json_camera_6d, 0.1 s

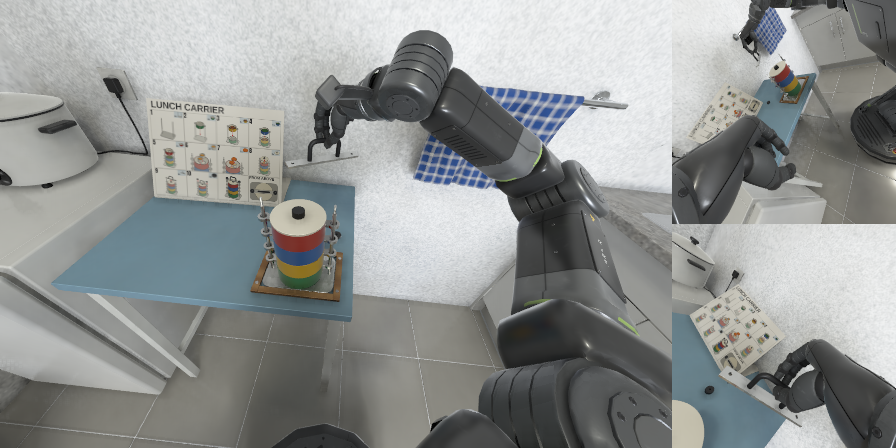R -21 -176 458, -29 42 86, -43 -86 27, 6, tips 15 35 124, 23 56 125, 6 55 125, -10 43 56, -22 42 51. L -470 95 108, -7 74 67, -70 44 -56, 5, tips 15 -32 124, 15 -62 126, 6 -43 74, -10 -40 66, -22 -39 59. Base. Head -31 35. Camera 1282, 8 -74 -67
{"right": {"position": [-0.021, -0.176, 0.458], "rotation": [-0.854, 0.293, -0.430, -0.432, -0.860, 0.271], "gripper": 0.006, "thumb": [0.015, 0.035, 0.124], "index": [0.023, 0.056, 0.125], "middle": [0.006, 0.055, 0.125], "ring": [-0.010, 0.043, 0.056], "little": [-0.022, 0.042, 0.051]}, "left": {"position": [-0.470, 0.095, 0.108], "rotation": [0.715, 0.506, -0.482, -0.695, 0.444, -0.565], "gripper": 0.005, "thumb": [0.015, -0.032, 0.124], "index": [0.015, -0.062, 0.126], "middle": [0.006, -0.043, 0.074], "ring": [-0.010, -0.040, 0.066], "little": [-0.022, -0.039, 0.059]}, "base": [0.000, 0.000, 0.000], "head": [-0.548, 0.604]}

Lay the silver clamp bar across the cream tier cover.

{"right": {"position": [-0.038, -0.153, 0.424], "rotation": [-0.940, 0.166, -0.299, -0.267, -0.902, 0.339], "gripper": 0.000, "thumb": [0.016, 0.045, 0.121], "index": [0.023, 0.052, 0.124], "middle": [0.006, 0.050, 0.123], "ring": [-0.010, 0.043, 0.056], "little": [-0.022, 0.042, 0.051]}, "left": {"position": [-0.470, 0.096, 0.108], "rotation": [0.715, 0.507, -0.481, -0.695, 0.445, -0.564], "gripper": 0.006, "thumb": [0.015, -0.032, 0.124], "index": [0.015, -0.062, 0.126], "middle": [0.006, -0.044, 0.074], "ring": [-0.010, -0.040, 0.067], "little": [-0.021, -0.039, 0.060]}, "base": [0.000, 0.000, 0.000], "head": [-0.548, 0.604]}
